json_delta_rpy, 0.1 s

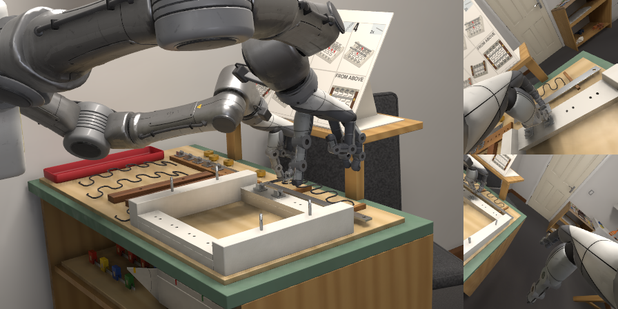R 505 -396 235, 0 0 -100, 100 -1 0, 104, tips 9 -10 133, 26 112 135, 7 113 135, -11 43 72. L 729 -29 105, 4 0 -100, -100 -1 -4, 3, tips 16 -36 134, 18 -62 135, 7 -49 68, -11 -47 60. Base. Camera -300 -1278 592, 56 79 -26, 81 -59 -5

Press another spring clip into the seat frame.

{"left": {"position": {"x": -2.2, "y": -11.0, "z": -5.9}, "grip": 0.00}}
